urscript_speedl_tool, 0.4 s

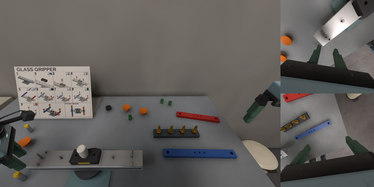R 384 270 214, -1 100 0, 98 1 -21, 110. L -379 385 159, 1 100 -1, 60 -1 -80, 38. Base. Camera 533, 0 61 79, 100 0 0

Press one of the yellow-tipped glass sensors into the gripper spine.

speedl(in_tool([0.000, 0.000, 0.000, 0.00, 0.00, 0.00]), a=5) # right
rq_move(0) # right
speedl(in_tool([-0.100, -0.062, 0.061, 0.01, 0.01, -1.63]), a=5) # left
rq_move(166) # left
set_base([0.000, 0.000, 0.000])
